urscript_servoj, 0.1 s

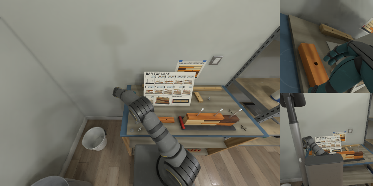R joints -42 55 -8 69 -45 56 113, 574 243 69, 15 0 -99, 68 -73 10, 57, tips 12 4 105, 17 73 105, 4 75 105. Torso joints 591. Base. Head 0 47. Camera 20 160 713, 68 0 -73, 0 -100 0
servoj([-0.7357, 0.9581, -0.1350, 1.2004, -0.7855, 0.9729, 1.9684])
rq_move(74)
set_thumb([0.012, 0.004, 0.105])
set_index([0.017, 0.073, 0.105])
set_middle([0.004, 0.075, 0.105])
set_torso([0.591])
set_base([0.000, 0.000, 0.0000])
set_head([0.0001, 0.8190])

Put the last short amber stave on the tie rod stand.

servoj([-0.7214, 1.0082, -0.1420, 1.0964, -0.7135, 1.0665, 2.0643])
rq_move(90)
set_thumb([0.013, 0.008, 0.105])
set_index([0.017, 0.071, 0.105])
set_middle([0.004, 0.072, 0.105])
